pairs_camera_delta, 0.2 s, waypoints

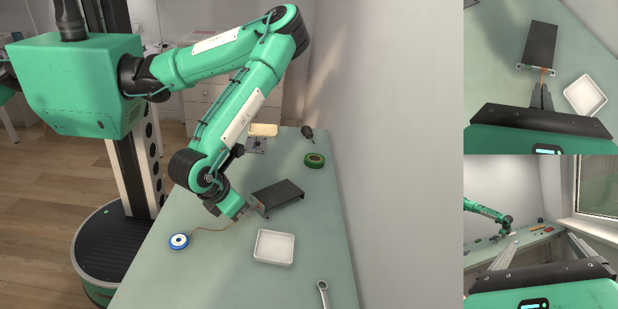R -629 -37 552, 83 36 -43, -56 44 -70, 110. L 31 134 696, 50 50 71, 54 46 -71, 2. Camera 521, -1 -84 -54

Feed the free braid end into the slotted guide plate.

R: position x=+0 y=+0 z=+0 rotation rx=-0.1 ry=+0.0 rz=+0.0 | L: position x=+2 y=+0 z=+1 grip=+1
